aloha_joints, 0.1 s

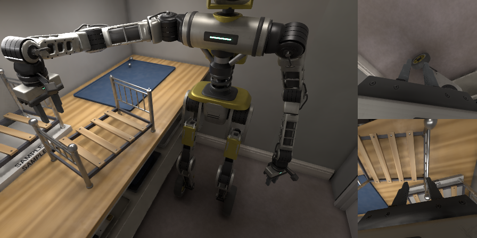R joints 80 53 -66 69 -105 106 103, 511 -419 1047, -5 -7 -100, 100 -1 -4, 45. L joints -32 18 -2 64 -153 32 -146, 49 350 513, 0 0 -100, 71 -71 0, 30. Torso joints 471. Base. Camera 827 150 1430, -73 -31 -62, -39 92 0
[-0.566, 0.315, -0.038, 1.109, -2.673, 0.561, -2.557, 0.28, 1.395, 0.930, -1.158, 1.205, -1.831, 1.844, 1.796, 0.41, 0.471, 0.000, 0.000, 0.000]

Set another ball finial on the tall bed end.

[-0.566, 0.315, -0.038, 1.109, -2.673, 0.561, -2.556, 0.28, 1.387, 1.009, -1.177, 1.234, -1.826, 1.834, 1.425, 0.41, 0.470, 0.000, 0.000, 0.000]
